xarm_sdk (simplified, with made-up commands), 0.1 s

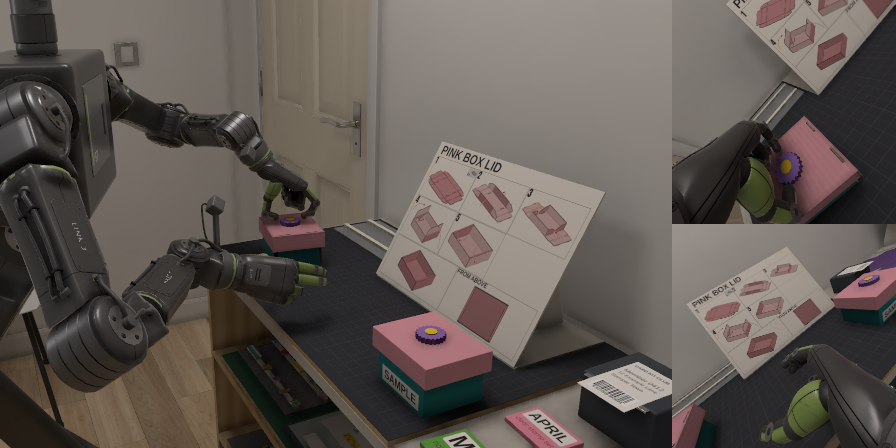R 419 -35 887, 46 78 -43, 86 -51 0, 82, tips 15 -2 125, 23 96 125, 6 95 125, -10 41 66, -21 39 60. L 430 224 898, 0 0 -100, -100 -2 0, 30, tips 15 -15 107, 17 -77 107, 6 -45 63, -10 -43 56, -22 -42 51. Base. Camera 326 -1167 1362, 14 94 -32, 99 -15 0
right.set_servo_cartesian([419.1, -35.3, 886.6, -179.8, -64.8, 59.1])
right.set_gripper_position(728)
right.move_thumb(14.8, -1.7, 124.7)
right.move_index(23.4, 95.6, 125.3)
right.move_middle(6.3, 95.5, 125.5)
right.move_ring(-9.9, 40.7, 66.0)
right.move_little(-21.5, 39.2, 59.6)
left.set_servo_cartesian([430.3, 224.2, 898.2, -179.9, 0.1, -89.1])
left.set_gripper_position(270)
left.move_thumb(14.9, -15.5, 107.2)
left.move_index(17.0, -77.1, 107.2)
left.move_middle(6.5, -44.7, 62.9)
left.move_ring(-10.1, -43.2, 55.7)
left.move_little(-22.0, -41.7, 50.9)
base.move(0.0, 0.0, 0.0)

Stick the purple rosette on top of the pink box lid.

right.set_servo_cartesian([419.0, -35.4, 886.7, -179.8, -64.9, 59.1])
right.set_gripper_position(729)
right.move_thumb(14.9, -1.9, 124.7)
right.move_index(23.3, 95.6, 125.3)
right.move_middle(6.3, 95.7, 125.5)
right.move_ring(-10.2, 40.6, 65.9)
right.move_little(-20.8, 39.3, 59.1)
left.set_servo_cartesian([420.0, 230.4, 927.0, -179.9, 0.1, -89.1])
left.set_gripper_position(264)
left.move_thumb(16.0, -15.9, 106.7)
left.move_index(16.1, -77.7, 107.3)
left.move_middle(6.5, -42.7, 69.9)
left.move_ring(-10.1, -41.2, 59.7)
left.move_little(-22.0, -40.6, 53.9)
base.move(-0.1, -0.3, 0.0)
